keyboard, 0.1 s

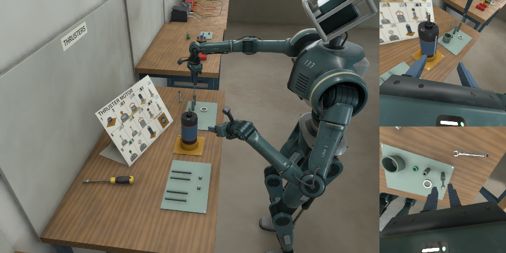R 27 821 1532, -1 100 0, -37 0 93, 25. L 131 775 1030, -37 50 78, 90 1 43, 75. Base. Camera 990, 0 60 80, 100 0 0

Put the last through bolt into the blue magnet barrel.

R> f6
